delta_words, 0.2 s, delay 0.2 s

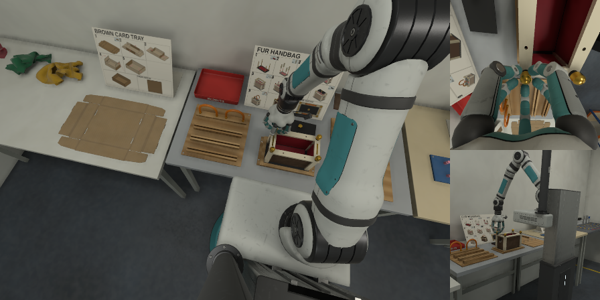R 220 784 440, 0 100 0, -91 0 -42, 28, tips 0 -22 147, 21 -6 146, 13 18 147, -13 17 146, -21 -6 147. Base. Camera 938, 0 92 39, 100 0 0

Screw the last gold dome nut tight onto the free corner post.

R right 0 ccw 26 close 1t500500500i499501500m500500500r500500499l500500500
